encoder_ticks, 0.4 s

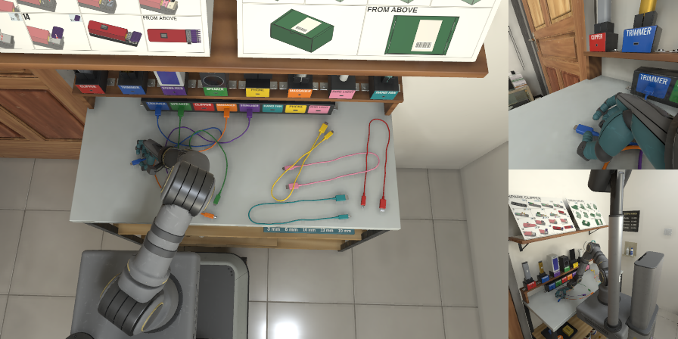R joints 32 59 23 108 -103 -38 83, 455 109 13, -27 68 -69, 93 36 0, 14, tips 14 21 90, 14 58 92, 5 36 62. Torso joints 579. Base. Camera 85 -249 1145, 29 1 -96, 2 -100 0
2415,2719,2308,3278,873,1614,2988,14,14,21,90,14,58,92,5,36,62,579,0,0,2048

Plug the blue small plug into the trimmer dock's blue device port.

2409,2757,2311,3265,894,1629,2952,14,15,21,90,14,58,92,5,36,62,579,0,0,2048
